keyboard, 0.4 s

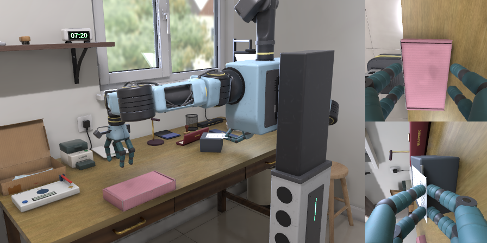R 227 508 1668, -93 30 20, 30 95 -7, 0, tips 19 -8 131, 19 8 131, -19 8 132, -19 -7 132. L -241 418 1120, 0 100 0, -68 0 74, 66, tips 19 41 131, 19 -41 131, -19 -42 131, -19 41 131. Base. Camera 584, -1 25 97, 100 3 0

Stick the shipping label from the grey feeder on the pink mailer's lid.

R> thumb 0 8 -5 index 0 -13 -8 middle 0 -13 -7 ring 0 14 -8
